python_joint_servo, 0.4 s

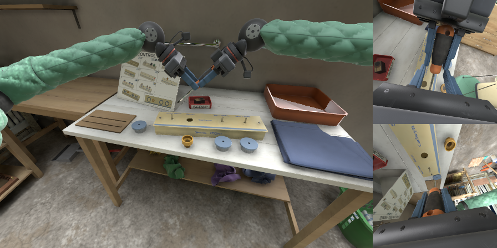R joints 113 45 -97 113 128 -51 -30, 691 -8 241, 1 71 -71, -100 1 0, 33. L joints 95 45 -77 112 116 -62 -24, 692 15 233, 0 -70 -71, -100 1 0, 44. Torso joints 444. Base. Camera 149 7 439, 81 6 -59, 8 -100 0
right.servo_j([1.966, 0.787, -1.701, 1.965, 2.230, -0.884, -0.518])
right.gripper.move(0.033)
left.servo_j([1.659, 0.786, -1.337, 1.963, 2.030, -1.088, -0.415])
left.gripper.move(0.044)
torso.move(0.444)
base.move(0.000, 0.000, 0.000)

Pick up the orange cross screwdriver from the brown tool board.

right.servo_j([1.966, 0.787, -1.701, 1.966, 2.230, -0.882, -0.518])
right.gripper.move(0.000)
left.servo_j([1.663, 0.802, -1.319, 1.960, 2.051, -1.108, -0.426])
